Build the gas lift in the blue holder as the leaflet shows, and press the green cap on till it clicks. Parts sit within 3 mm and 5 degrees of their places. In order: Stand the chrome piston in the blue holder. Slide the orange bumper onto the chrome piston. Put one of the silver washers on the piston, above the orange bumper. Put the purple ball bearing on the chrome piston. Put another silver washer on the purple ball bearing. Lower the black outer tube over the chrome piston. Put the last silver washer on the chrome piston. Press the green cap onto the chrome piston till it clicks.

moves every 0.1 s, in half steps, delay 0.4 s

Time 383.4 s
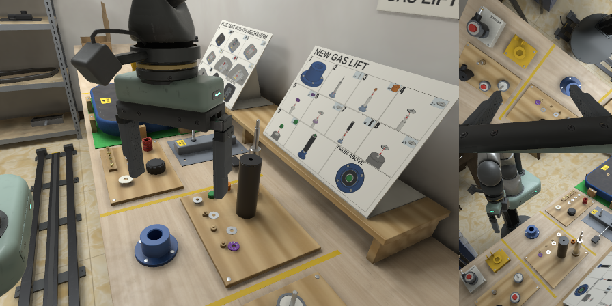C529 R487553325503600491408507539110e398475347

hold
R502504513497498501500
R506510532495494503500
R509516556491486503500
R513522576485480506494
R514526591480476508500
R515526594479472508493
R513526595477472505500
R514526597477474505490
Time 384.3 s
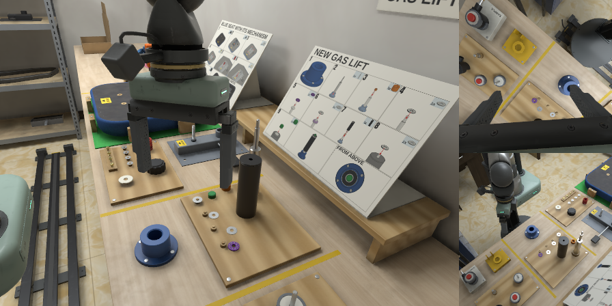C529 R488557337502599484405507530104e400475350

R514526597477476505500
R512526597476478503489
R512526597477478501500
R515528595475478500490
R521528595475476500500
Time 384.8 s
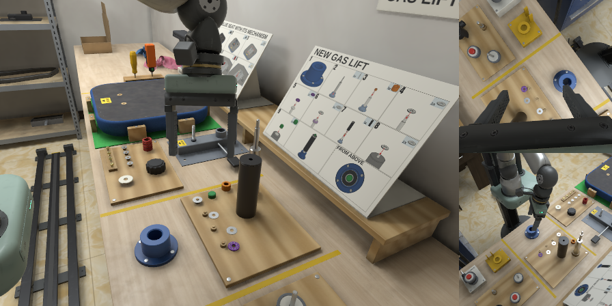C529 R492564363502593463400504503087e410479359

R525528597475476498494
R530528592476476496500
R536526588476474496497
R541528581477472494500
R546528576477472492500
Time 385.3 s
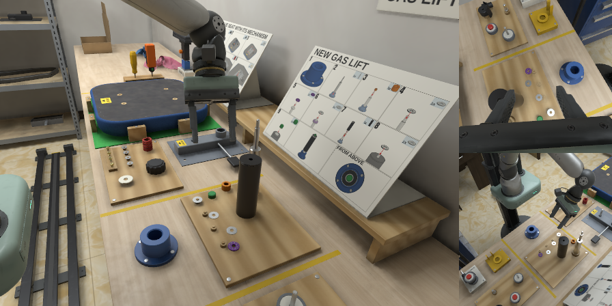C529 R498572390513581443402502480060e423488375

R548528564480474491500
R546530551482476492500
R539526530487482494500
R528522509493488496500
R516514497
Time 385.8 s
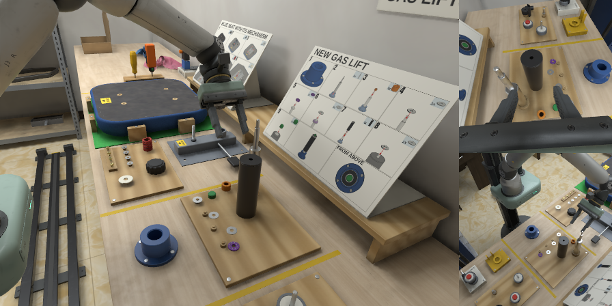C529 R509579412533566433410500456057e432503394

R505506497
hold
hold
R501502498
R506510487
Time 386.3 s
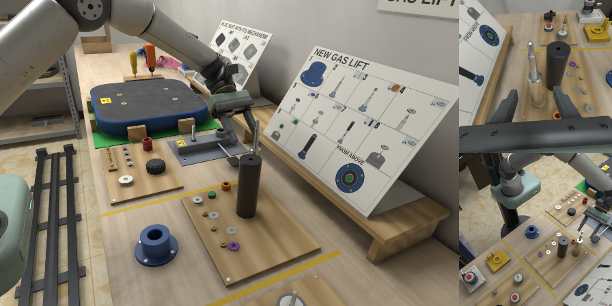C529 R516584416542560432415500448057e435509398

R514520477
R519526468
R521530463
R520528465
R518524472
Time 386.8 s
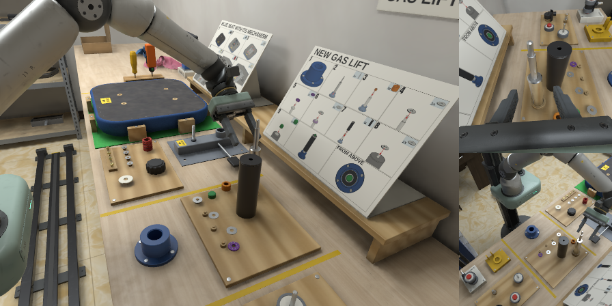C529 R517586414542560432415500448057e436509397

R513518481
R506512489
R502504494
R501500498
hold
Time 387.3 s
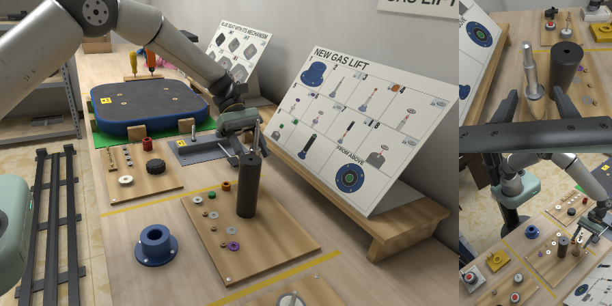C529 R522593405542560432415500448057e439511395

R499500502500500500460
R500500500500500500460
R500500500500500500460
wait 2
R500500500500500500469
hold
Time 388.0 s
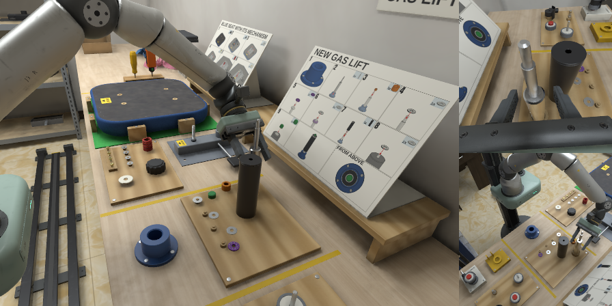C529 R523594405542560432415500448057e439511395

hold
R500486500
R500468500
R500456500
R496454499
R478454489
R460458476
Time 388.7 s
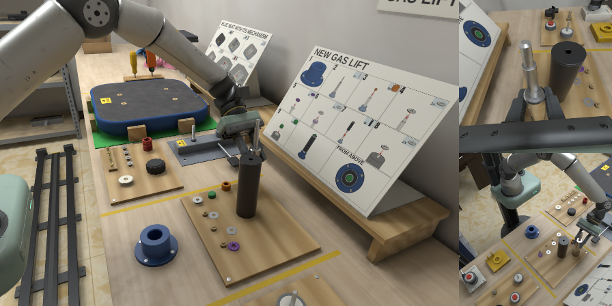C529 R523592405542560432415500448028e438510394

R439468461e458442463
R422478449
R417486439
R421492434
R427496429
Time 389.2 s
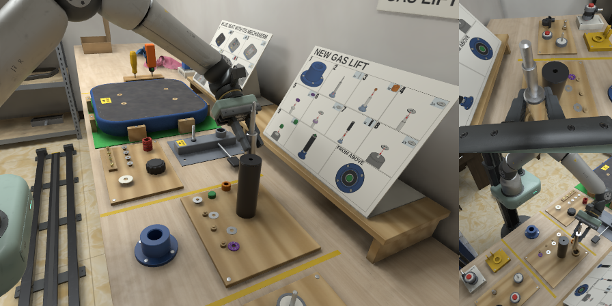C529 R516581401542560432415500448028e431499388

R429496428
R430498426
R430498426
R430498426
R431500429
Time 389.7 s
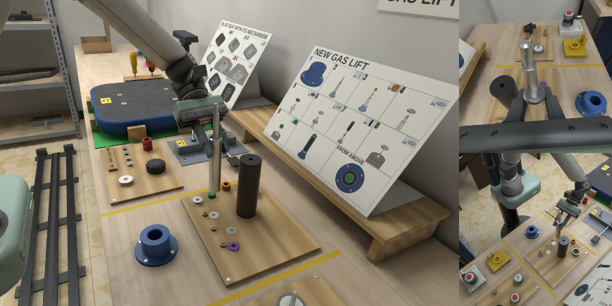C529 R495578383542560432415500447028e415484377

R439508437
R451514452
R468520470
R484520486
R495512496
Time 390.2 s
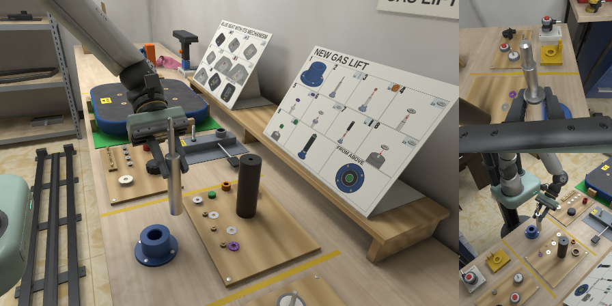C529 R475579362542560432415500448028e400476366

hold
hold
R500502500
R500508500
R500510500
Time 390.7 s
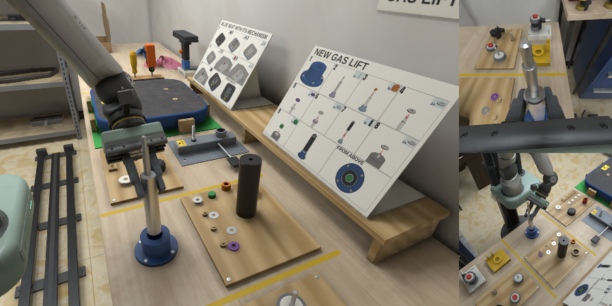C529 R469583357542560432415500448028e399476365

R500510500
R500514500
R499520502
R499528502
R500536500
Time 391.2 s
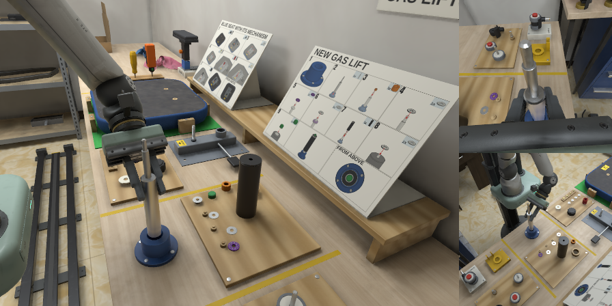C529 R469585357542560432415500448028e401477366

R500536500
R500530500
R501522498501498503500
R501520498503498503500
R499516497
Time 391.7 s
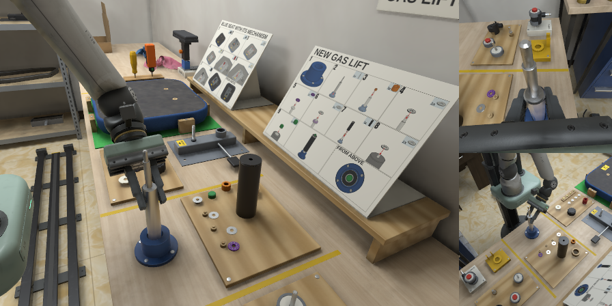C529 R470592357542560432415500448028e407480370

hold
hold
R498508499502500501500
R500500500500500500500
hold
R500500500500500500528
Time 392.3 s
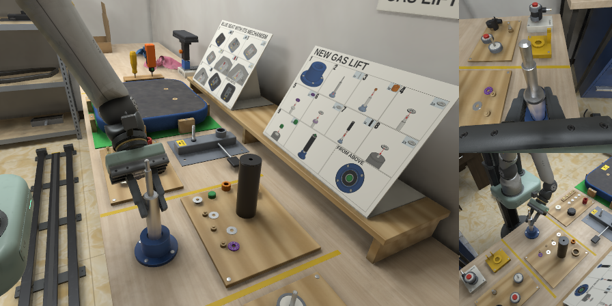C529 R470594357542560432415500447028e409480371

hold
hold
hold
hold
hold
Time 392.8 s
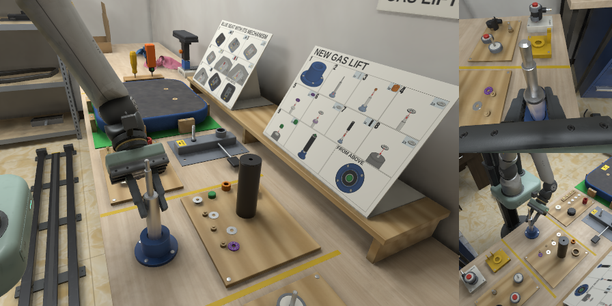C529 R470594357542560432415500447045e409480371

R492490512
R485478527
R479476544502500501500
R479486556
R492500575503500503500
R508516589504500506495
R531524590507500504500
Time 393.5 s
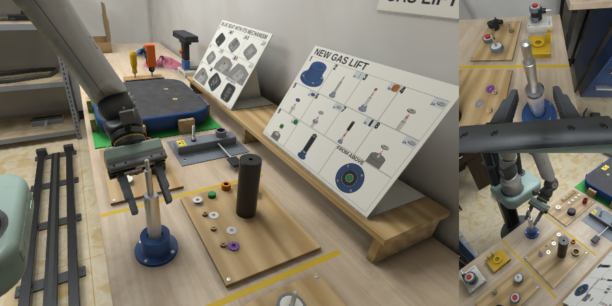C529 R467591361542560432415500447056e405479371

R547526587507498504496
R558526580505496504500
R563526578504496501500
R563526576504496501500
R563524576506494502497
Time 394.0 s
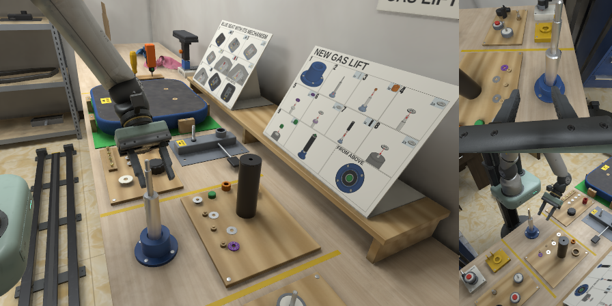C529 R470594383540565435415500447048e413485381

R563526578506494502500
R561528575506496502500e546552532
R555528563504496501500e544550527
R547528543504496501500
R535526522
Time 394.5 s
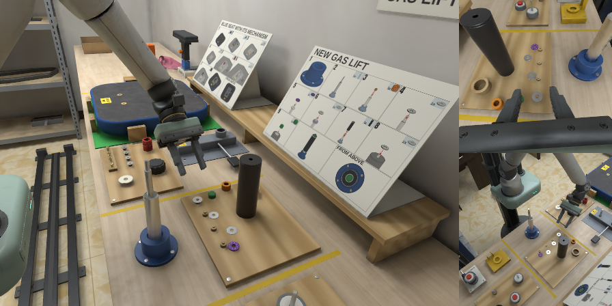C529 R487601405541568439417500444045e426497392

R522520503
R509510497
R503504499
hold
hold
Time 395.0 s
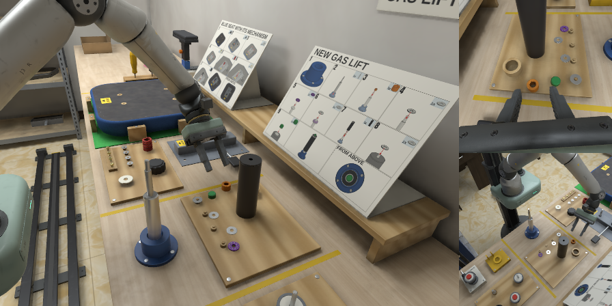C529 R500608417541571442418500442045e434508397

R508512490
R515524480
R519530475
R516528476
R513522481
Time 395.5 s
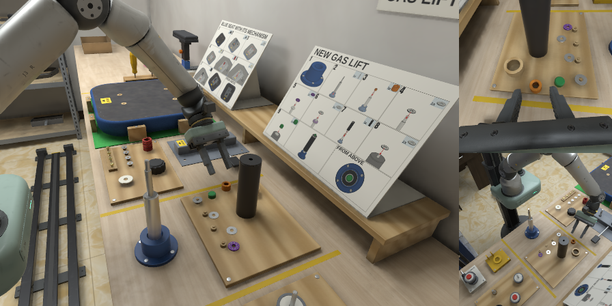C529 R500609417541571442419500442045e435508397

R508514488
R504506495
hold
hold
R500500500500500500460
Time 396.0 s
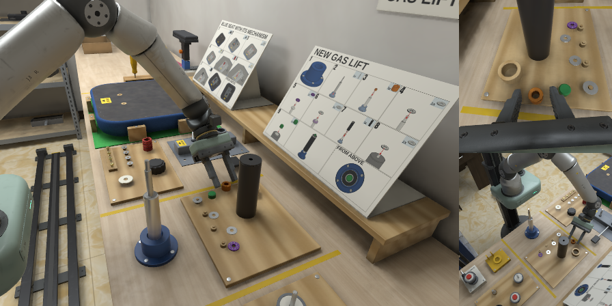C529 R505617411541571442419500442045e438511397

R500500500500500500460
R500500500500500500463
hold
hold
hold
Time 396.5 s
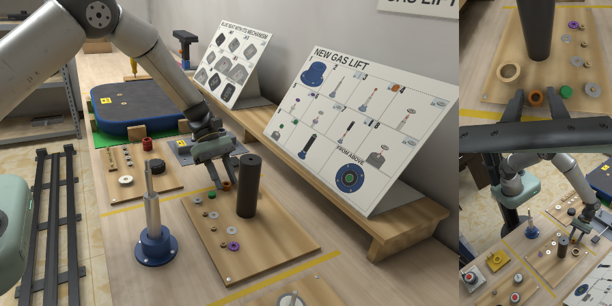C529 R505617410541571442419500442024e438511397

R498484499
R495464496
R485446480
R475436466499498502500
R466428455499496502500
R461428447500496500500
R458430442500498500500
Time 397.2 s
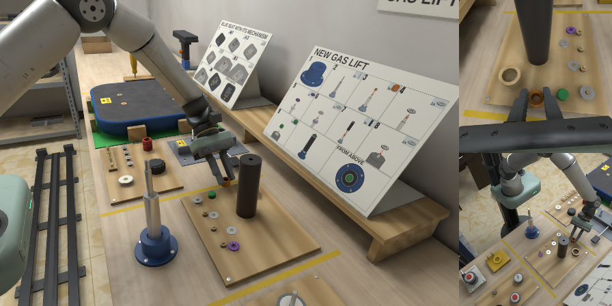C529 R504610408541571442419500442024e435506394

R458432444500498500500
R458432444498498499500
R456430443498498499500
R456430443499498502500
R456432441499498502500
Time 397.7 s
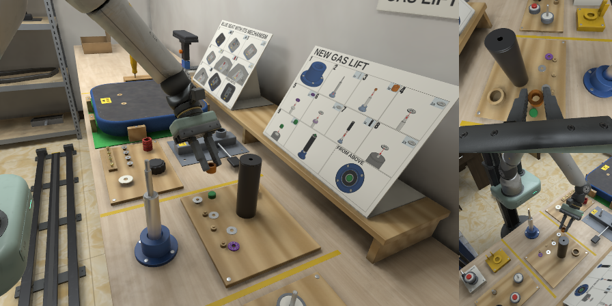C529 R493590394543571444421500439024e420488380

R457436439500498500500
R458438437500496500500
R457444433
R459452434498496499500
R465468440
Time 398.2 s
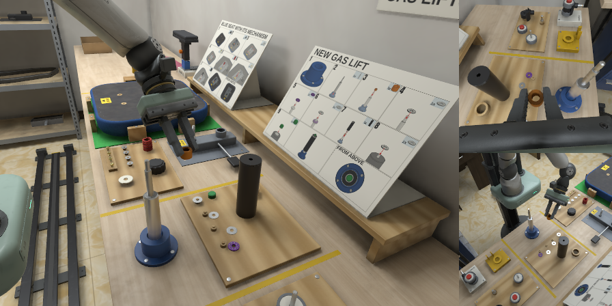C529 R480571378545571445423500437024e398476364

R470484450500498500500
R484500467
R491512482
hold
R498504499
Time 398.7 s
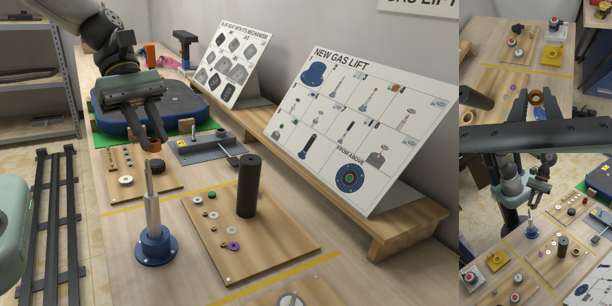C529 R471561362547570447425500434024e379472354

hold
hold
R502504501
R502510501
R500514500
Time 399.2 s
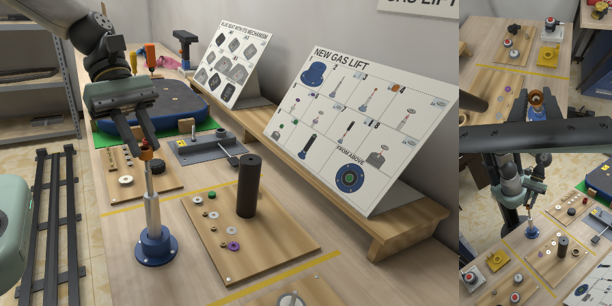C529 R469562359547570447425500434024e375472352

R500518500
R500530500
R500540500
R500544500
R498546499
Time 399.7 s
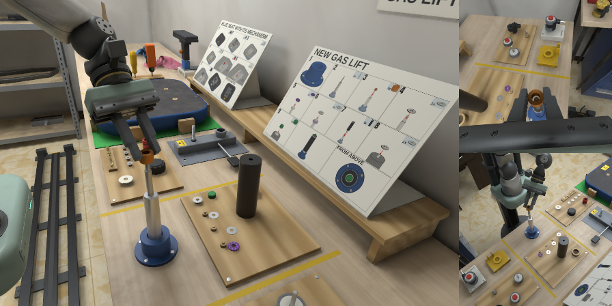C529 R469565359547571447425500434024e377472353

R500544500
R500542500
R500534500
R500522500
hold
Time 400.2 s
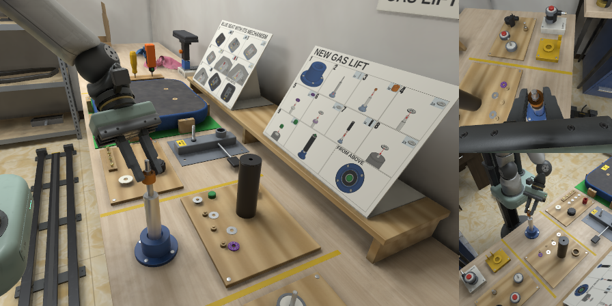C529 R469577359547570447425500434024e386473356

hold
R500500500
hold
R500500500500500500520
hold
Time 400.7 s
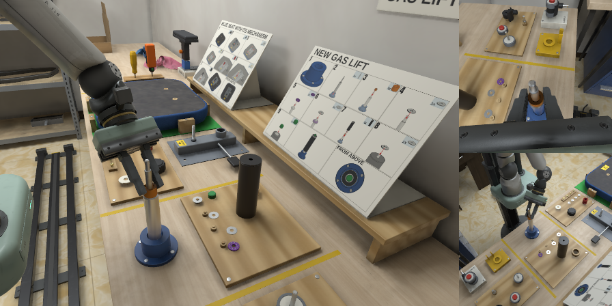C529 R469583359547570447425500434024e390473358

hold
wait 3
R490486511
R482474523500498500500
R479478531500494500500
R487494540498490499500
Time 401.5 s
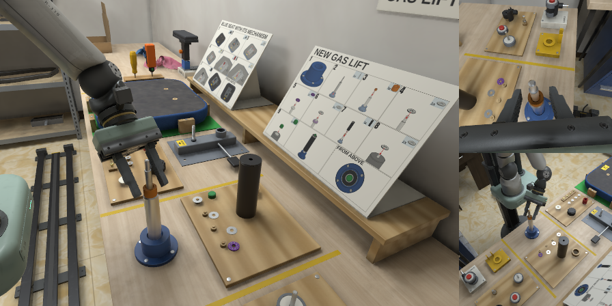C529 R469583359547570447425500434044e390473358

R499524552498480499500
R517552563498470499496
R541566562499470497500
R557572557499470497500
R567574552499468497500
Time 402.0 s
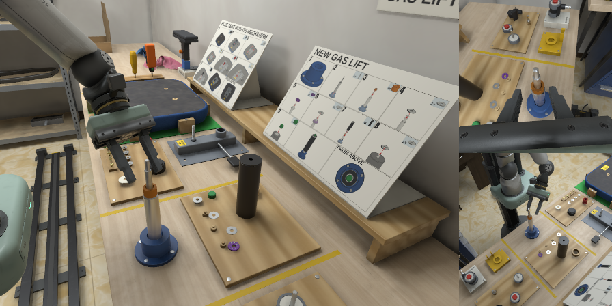C529 R465579367551570450430500429044e387473359

R569570546499468497500
R564564536499472497500
R554558527501476498497
R540542513501484498500
R527524501
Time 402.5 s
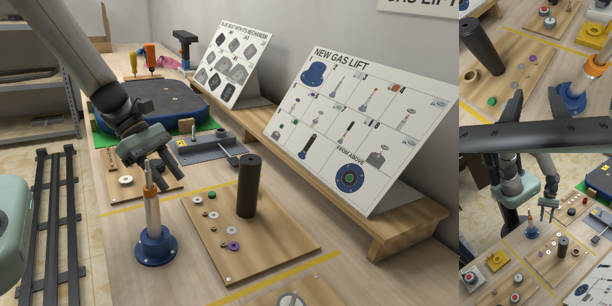C529 R479598383565568465453499412040e411481372

R513510498
hold
R500500500
hold
R503502499
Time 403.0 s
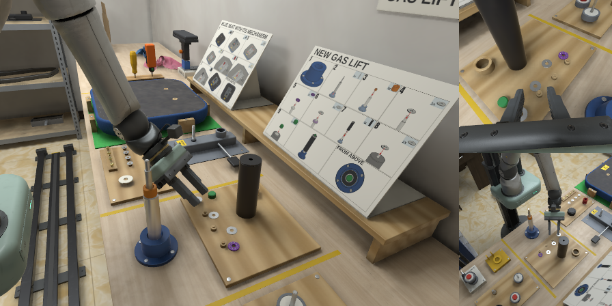C529 R490610387570567475467499406037e422488377

R515512494e519510494
R527524490
R532532485
R531532489
R521524492
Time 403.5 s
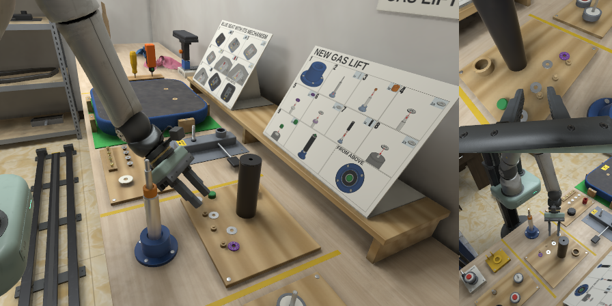C529 R492611387570567475467500406037e424489376

R509516497
R504508499
hold
R502504501502498501497
hold
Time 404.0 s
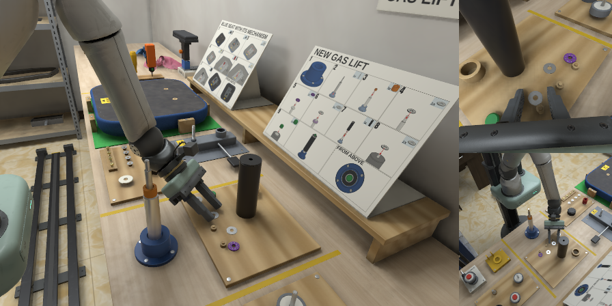C529 R498618384570567475467500406037e432495377

R502504501499500502497
hold
R502504501500500500497
hold
R502504501500500500497
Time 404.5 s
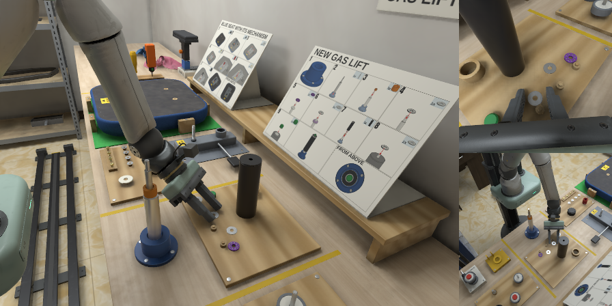C529 R498618384570567475467500406031e432495377

hold
R502504501500500500497
hold
R500504500500500500497
hold
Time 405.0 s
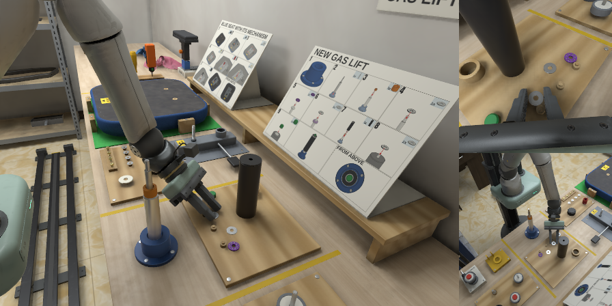C529 R498618384570567475467500406025e432495377

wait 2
R498484499
R497462497
R487436487500504500500
R478418478500510500500
R470406471500512500500
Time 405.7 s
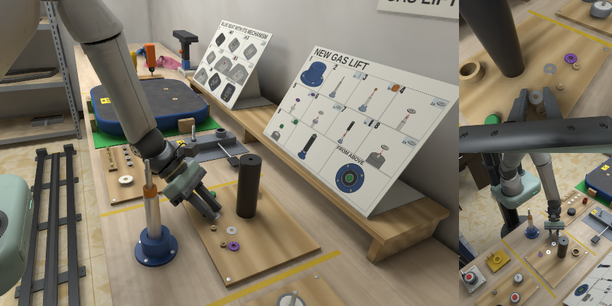C529 R498618384570567475467500406023e432495377

R468404464500514500500
R467404460500514500500
R467402460500514500500
R465404459498512499500
R461408458498512499500
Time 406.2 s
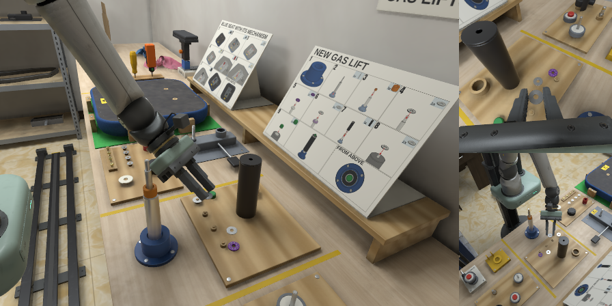C529 R492595378568567469459500409023e411480368

R451414458500516500500
R442424458500518500500
R441448463497516501500
R445476469497516501500
R462500481500512500500
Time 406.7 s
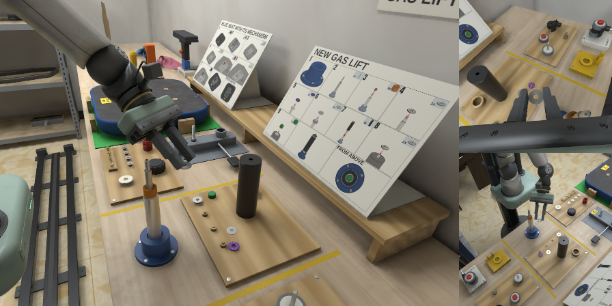C529 R481569366564567461448500415023e382472355

R480514491500506500500
R492514497
hold
hold
hold
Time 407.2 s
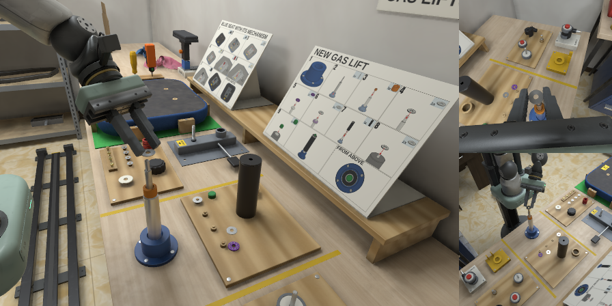C529 R468563359559567454438500421023e370472349

R502506501
R502512501
R500518500
R500522500
R500524500
R500522500
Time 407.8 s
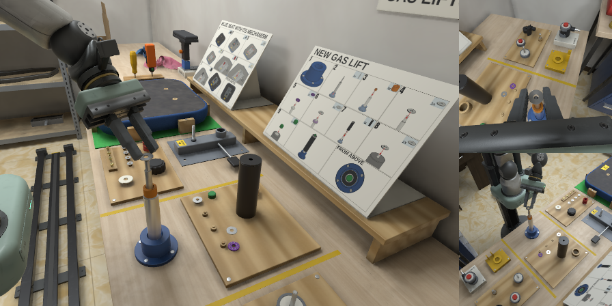C529 R468565359558567454438500422023e371472350

R500512500
R500504500
hold
hold
R500500500500500500514
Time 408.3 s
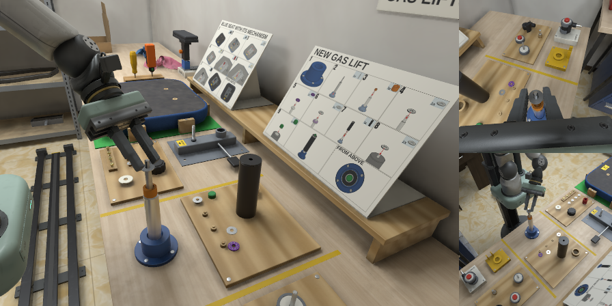C529 R468570359559566454438500422023e375472352

hold
hold
hold
hold
hold
R489488507
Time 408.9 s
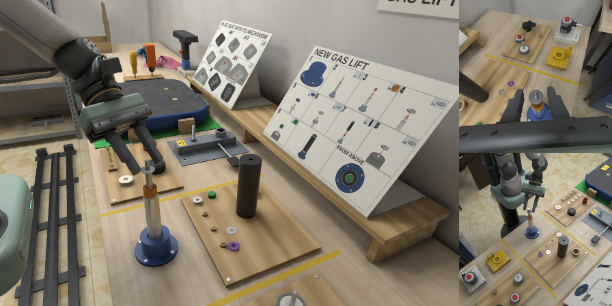C529 R468570359559566454438500422037e375472352

R480478516
R481476525
R492486531
R509508543500498500500
R528532554
R549554548500498500500
R561566533500496500500
